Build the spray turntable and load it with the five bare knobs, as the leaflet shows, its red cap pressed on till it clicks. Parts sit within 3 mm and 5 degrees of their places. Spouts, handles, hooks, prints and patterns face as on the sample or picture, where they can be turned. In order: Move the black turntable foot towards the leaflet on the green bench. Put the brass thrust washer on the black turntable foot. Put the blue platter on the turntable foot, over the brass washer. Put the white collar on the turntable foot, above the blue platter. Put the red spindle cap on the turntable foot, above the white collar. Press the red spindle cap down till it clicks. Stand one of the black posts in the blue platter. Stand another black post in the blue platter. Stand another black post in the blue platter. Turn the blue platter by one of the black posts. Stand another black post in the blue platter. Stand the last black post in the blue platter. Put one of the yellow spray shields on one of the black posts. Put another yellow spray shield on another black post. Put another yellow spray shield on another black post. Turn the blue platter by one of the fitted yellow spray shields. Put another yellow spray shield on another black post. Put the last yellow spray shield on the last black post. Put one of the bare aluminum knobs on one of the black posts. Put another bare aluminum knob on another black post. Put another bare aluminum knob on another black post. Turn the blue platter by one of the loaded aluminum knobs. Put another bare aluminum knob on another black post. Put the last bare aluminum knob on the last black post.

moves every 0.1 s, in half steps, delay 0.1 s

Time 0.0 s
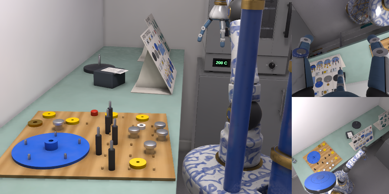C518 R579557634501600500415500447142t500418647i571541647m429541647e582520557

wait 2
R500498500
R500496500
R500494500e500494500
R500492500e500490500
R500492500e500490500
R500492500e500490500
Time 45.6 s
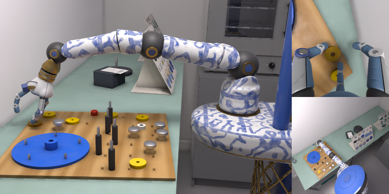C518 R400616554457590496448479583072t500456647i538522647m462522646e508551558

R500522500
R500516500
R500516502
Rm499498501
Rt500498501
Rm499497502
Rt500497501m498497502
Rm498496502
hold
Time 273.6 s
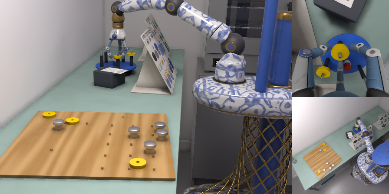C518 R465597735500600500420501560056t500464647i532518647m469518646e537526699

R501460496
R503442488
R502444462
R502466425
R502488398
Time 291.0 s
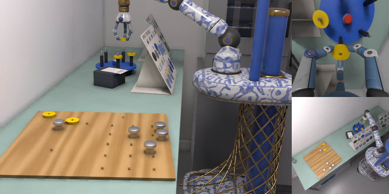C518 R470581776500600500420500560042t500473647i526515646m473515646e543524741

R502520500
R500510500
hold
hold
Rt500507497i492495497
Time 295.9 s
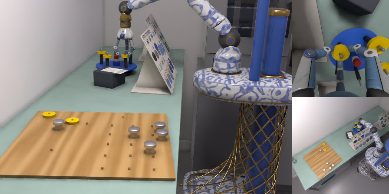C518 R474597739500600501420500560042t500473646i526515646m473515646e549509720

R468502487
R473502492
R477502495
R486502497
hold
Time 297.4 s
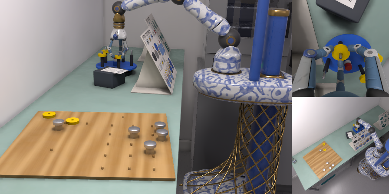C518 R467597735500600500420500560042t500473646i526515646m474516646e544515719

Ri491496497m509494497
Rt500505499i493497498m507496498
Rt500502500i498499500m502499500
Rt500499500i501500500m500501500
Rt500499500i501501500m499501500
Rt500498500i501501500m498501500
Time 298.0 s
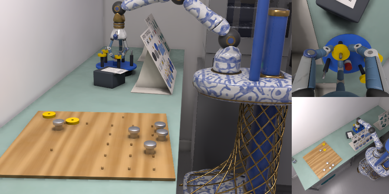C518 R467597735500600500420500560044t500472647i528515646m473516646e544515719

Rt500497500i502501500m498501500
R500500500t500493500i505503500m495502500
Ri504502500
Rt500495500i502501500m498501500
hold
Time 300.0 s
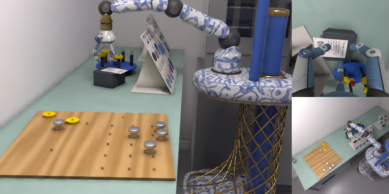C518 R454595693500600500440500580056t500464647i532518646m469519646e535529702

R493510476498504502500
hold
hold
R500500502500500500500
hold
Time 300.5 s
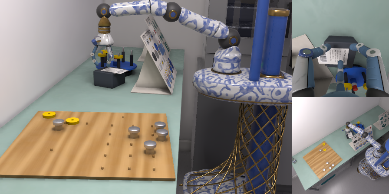C518 R453597688500600500442501582056t500464647i532518646m469519646e533534699

hold
hold
B500503500
B500507500
B500512500
B500517500
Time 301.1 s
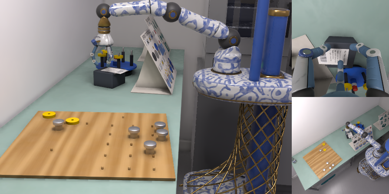C518 R453597687500600499442501582056t500464647i532518646m469519646e533534698

B500522500
B500526500
B500531500
B500535500
B500538500
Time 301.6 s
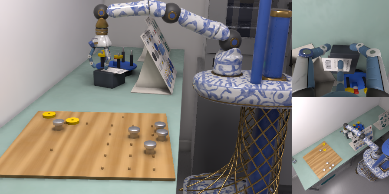C518 R451597672500600499442501582056t500464647i532518646m469519646e531534681

B500541500
B500545500
B500548500
B500550500
B500551500
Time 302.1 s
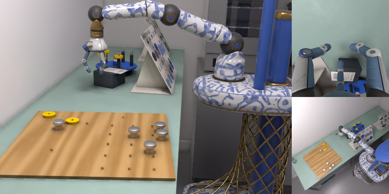C518 R448597647500600500442500582056t500464647i532518646m469519646e528534656

B500552501
B500553501
B500553500
B500553500
B500553500
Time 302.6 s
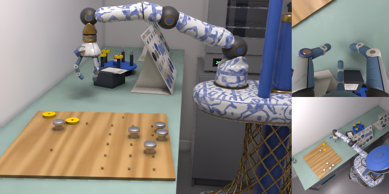C518 R444597618500600500442500581056t500464647i532518646m469519646e524534627

B500552500
B500550500
B500548500
B500546500
B500543500
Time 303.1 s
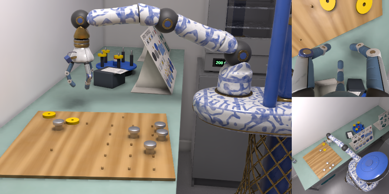C518 R441597591500600500442500581056t500464647i532518646m469519646e521534599

B500540500
B500536500
B500532500
B500527500
B500523500
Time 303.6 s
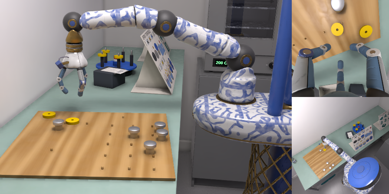C518 R438597570500600500442500581056t500464647i532518646m469519646e519534580

B500519500
B500514500
B500509500
hold
hold
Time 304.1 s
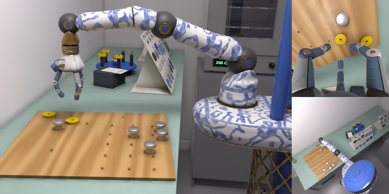C518 R437597562500600500442500581056t500464647i532518646m469519646e518534574

hold
hold
hold
R498518500
R498538500
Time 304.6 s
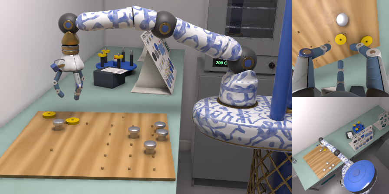C518 R437597563500600500442500581056t500464647i532518646m469519646e518534574

R497556497
R497566497
R498560498
R498542498
R500522500
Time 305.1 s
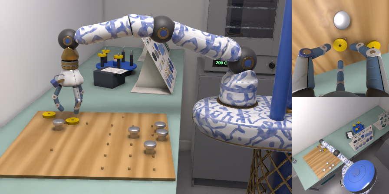C518 R437613562501600500442501581056t500464647i532518646m469519646e516539573

hold
hold
hold
hold
R502518498502500500500
R503536497
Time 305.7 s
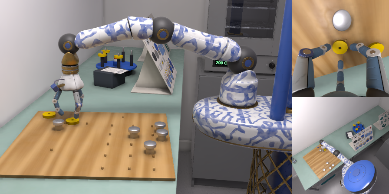C518 R437615562500600500442500581056t500464647i532518646m469519646e516539573

R500536498
R500524500
R502514500
hold
R500504500m499499501
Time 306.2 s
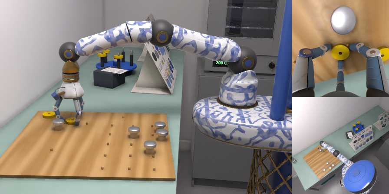C518 R437622562500600500442500581056t500464647i532518646m469519646e516541572

hold
Ri500501501
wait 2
R500502500t500505500i496498500m504497500
Ri495497500
Rt500505500
Rt500505500i495497500m504498500
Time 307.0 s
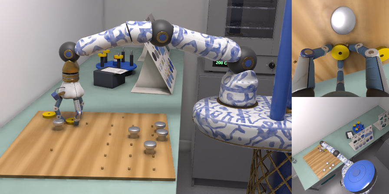C518 R437622562500600501442499581049t500468647i528516647m471517647e516541572

Rt500505500i495497500m504498500
Rt500505500m504498500
Rt500501500i499499500m501500500
Rt500504498i494497498m505497498
R502502500t500507497i490494496m509495497
R502498500t500508497i489493496m510494497
R500490500
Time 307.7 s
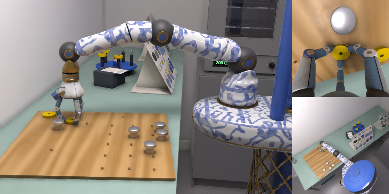C518 R437622562500600500442499581043t500472646i526515647m474515646e516541572

R500482500
R502476502
R501454504
R503434513
R513436544
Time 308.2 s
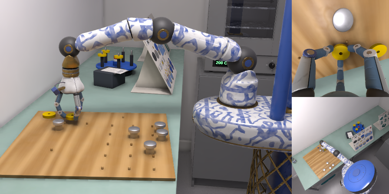C518 R437616562500600500442500581042t500472646i525515647m474515646e517539572

R521444574
R524456593
R525466600
R527470602
R527470600
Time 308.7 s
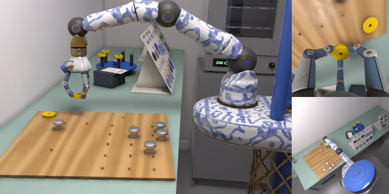C518 R443601585500600500442500581042t500472646i525515647m474515646e523522584

R527468600
R527468602
R525470602
R525472600
R527470600
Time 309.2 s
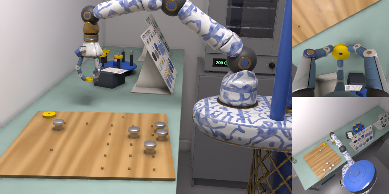C518 R449593610500600500442500581042t500472646i525515647m474515646e528516594

R527468600
R527470600
R525470602
R527470602
R527470600
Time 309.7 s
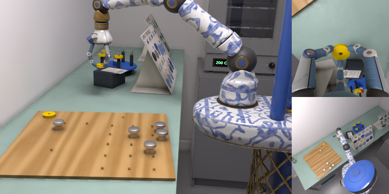C518 R456585638500600500442500581042t500472646i525515647m474515646e531515607

R526472598
R524472593
R520478576
R515484554
R509492526
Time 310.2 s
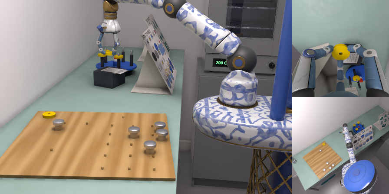C518 R463577665500600500442500581042t500472646i525515647m474515646e531524623

R503498507m509496497
hold
hold
hold
B500496500
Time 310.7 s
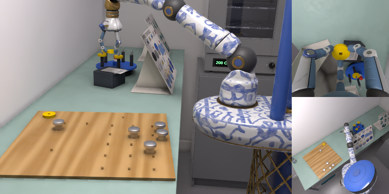C518 R464576667500600500442500582042t500472646i525515647m474515646e531524624

B500488500
B500480500
R501500504500500502500 B500472500
B500465500
B500460500
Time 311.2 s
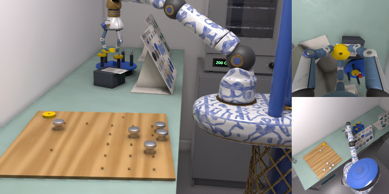C518 R465576679500600500442500581042t500472646i525515647m474515646e533523636

B500455500
B500450500
R500500502 B500447500
B500446500
B500446500
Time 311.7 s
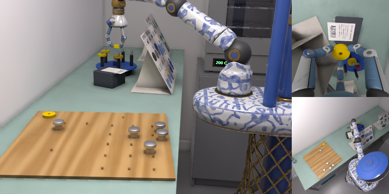C518 R468576707500600500442500582042t500472646i525515647m474515646e536523663

B500447500
B500449500
B500452500
B500457500
B500463500
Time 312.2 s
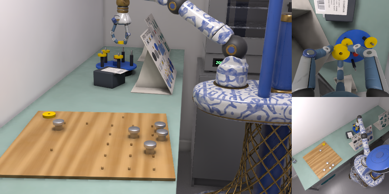C518 R471576732500600500442500582042t500472646i525515647m474515646e539523686

B500469500
B500476500
B500485500
B500493500
hold
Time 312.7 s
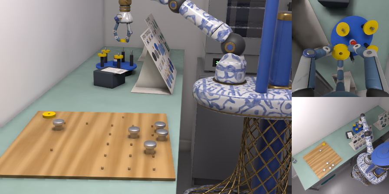C518 R473576746500600500442500582042t500472646i525515647m474515646e541523701

hold
hold
R517506516
R536514532
R546524543
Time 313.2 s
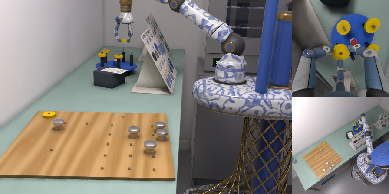C518 R475577748500600500442500582042t500472646i525515647m474515646e542522702

R544534540
R529536527
R510530508
R500520500
R500510500
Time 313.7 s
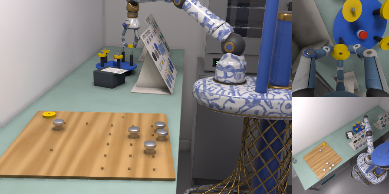C518 R483586755500600500442500581042t500472646i525515647m474515646e546518704

hold
R500500500
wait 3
R500504500
R500510500
R500514500
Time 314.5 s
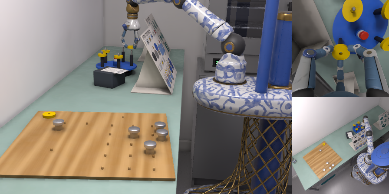C518 R483588755500600500442500581042t500472646i525515647m474515646e546519704

R500516500
R500516500
R500514500
R500508500
hold
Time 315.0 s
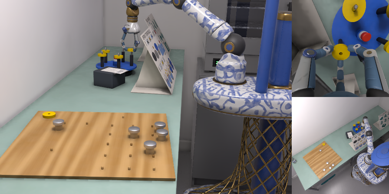C518 R483592755500600500442500581042t500472646i525515647m474515646e546519704

hold
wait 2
R500514500
R500528500
R500526500
R500518498
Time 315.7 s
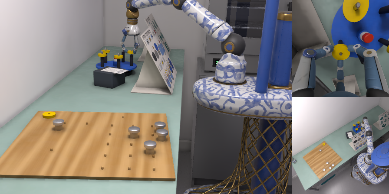C518 R483595755500600500442500581042t500472646i525515647m474515646e545520704

hold
R500502500
hold
R500502500
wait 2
Rt500503499i495497498m505498498
Rt500501500i499500500m501500500
Rt500499500i501500500m499500500
Rt500498500i501501500m499501500
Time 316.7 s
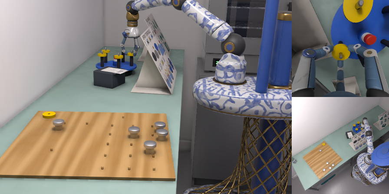C518 R483597755500600500442500581044t500471647i527515647m473516646e545520704

Rt500498500i502501500m498501500
Rt500497500i502501500m497502500
Rt500491500i507504500m493504500
Rt500489500i509505500m491505500
Rt500491500m493504500
hold
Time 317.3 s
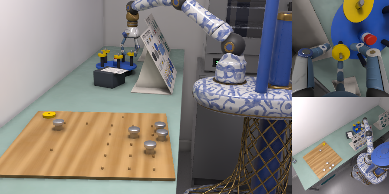C518 R483597755500600500442500581062t500461647i534519647m466520646e545520704

hold
Rt500499500
R500492500
R500478500
R499460496
R496442491
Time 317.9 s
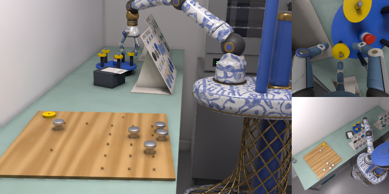C518 R483595755500600500442500581068t500458647i537521647m464521646e545520704

R485444468
R468464433
R457484409500500498500
R453496399
R455500400
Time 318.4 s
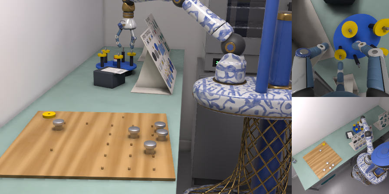C518 R476584742500600500442500581068t500458647i537521647m464521646e544516696

R455502400
R453506399
R452514401
R454522404
R454526404
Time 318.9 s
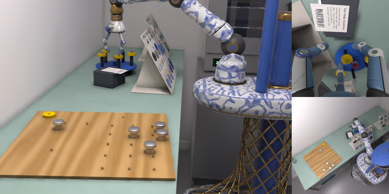C518 R464586714500600501442500582068t500458647i537521647m464521646e539516684

R456528404
R456528404
R456528404
R455528406498500500500
R460526420
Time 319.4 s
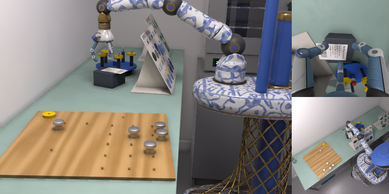C518 R450594684501600501442500582068t500458647i537521647m464521646e529529671

R471520438
R482512461
R493504484
hold
hold
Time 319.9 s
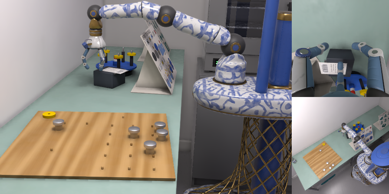C518 R445598672501600500442500582068t500458647i537521647m464521646e525536667

B500501500
B500506500
B500513500
B500519500
B500525500
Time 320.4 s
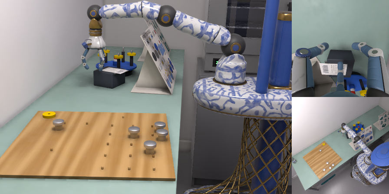C518 R444598670501600500442500582068t500458647i537521647m464521646e525536665

B500531499
B500536499
B500540500
B500544500
B500548499
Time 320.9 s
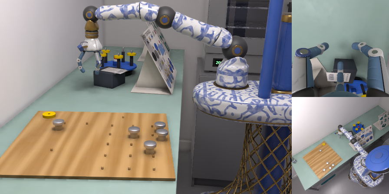C518 R442598650501600500442500582068t500458647i537521647m464521646e523536642

B500551499
B500553500
B500554500
B500554499
B500554499
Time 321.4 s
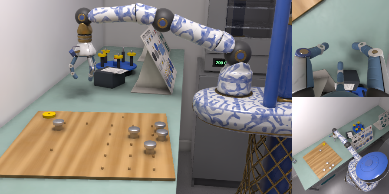C518 R438598621501600500442500582068t500458647i537521647m464521646e519536613

B500552499
B500550500
B500547500
B500544499
B500540499
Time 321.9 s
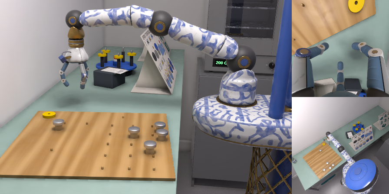C518 R435598594501600500442500582068t500458647i537521647m464521646e516536587

B500536500
B500530500
B500524500
B500518500
B500512500
